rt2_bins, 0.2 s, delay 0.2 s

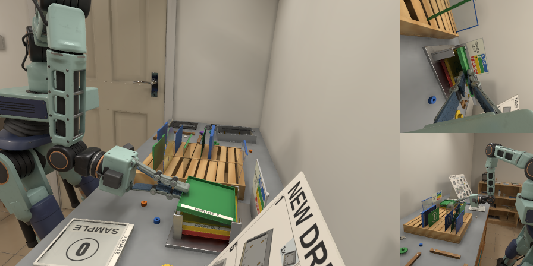R 533 -254 882, 98 1 -21, 21 1 98, 8. Base. Camera 628 -742 1178, -11 95 -29, 99 14 7

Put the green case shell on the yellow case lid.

0 129 128 126 128 127 128 213 128 128 128
